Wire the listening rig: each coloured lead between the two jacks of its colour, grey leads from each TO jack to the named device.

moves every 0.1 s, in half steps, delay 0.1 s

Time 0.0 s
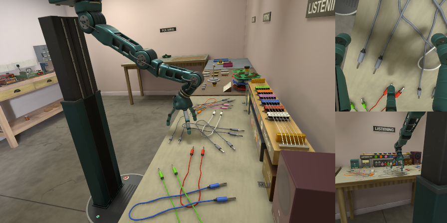C522 R510611471500600500595500468148t500416653i573542653m427542653e472528491

hold
R502498499504496498500t500506500i495497500m505497500
R503494497508488494500t500512500i490494500m510494500
R506488493518474490500t500511500i490494500m510494500
R503484492527460487500t500509500i491495500m509495500
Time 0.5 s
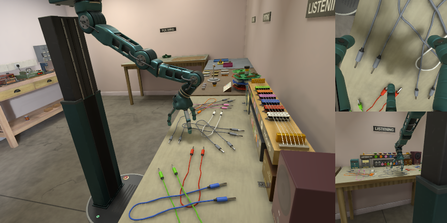C522 R511610471503600507597499477131t500426653i564537653m436537653e471528489

R501474491531450485500t500506500i491495500m509495500
R491472495532442489500t500505500i491495500m509495500
R485470495526436496500t500505500i491495500m509495500
R481470495515432505500t500507500i491495500m509495500
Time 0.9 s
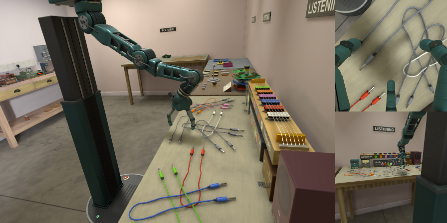C522 R510604470503596529598492516110t500434653i553531653m447531653e471525485

R479476496503432512500t500508500i491495500m509495500
R480482500492432518500t500508500i490494500m510494500
R487490499484434513500t500508500i490494500m510494500
R490496498482438503500t500508500i490494500m510494500
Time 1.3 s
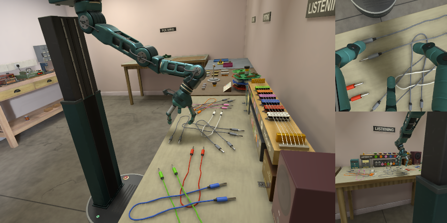C522 R506600468481596523580502560086t500444653i542524653m458524653e473527491

R488500498480452493500t500508500i490494500m510494500
R489498500477468481500t500509500i489494500m511494500
R484498502477484471500t500512500i489494500m511494500
R477494503478498462500t500512500i489493500m511493500
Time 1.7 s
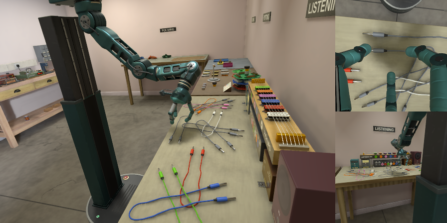C522 R504600468488599503563505577060t500455653i530517653m470517653e459545502

R470492500487498469500t500513500i489494500m511494500
R465490495498490484500t500513499i494497499m506497499
R470492491504482498500t500513499i496498499m504498499
R480496493505480507500t500504499i494496498m506496498
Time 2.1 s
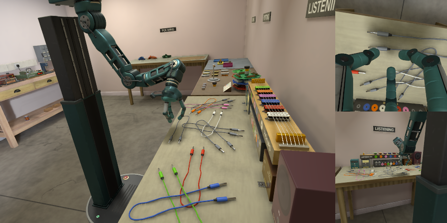C522 R497598467503600498559500581034t500471652i521512652m479512652e446555505

R492500497502484506500t500513495i480489490m520489490
R497500499502492504500t500503500i500500501m500500501
Ri505503502m495503502
R500498500500500500500t500499501i504502502m496502502
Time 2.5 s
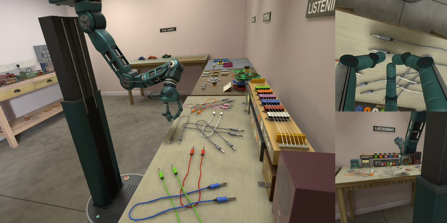C522 R496598467500600500552500585021t500478651i515509651m485508651e445555505

R500500500t500500501i505503501m495503501
R490502496499504498500
R474506489497510497500
R450508478492520492500
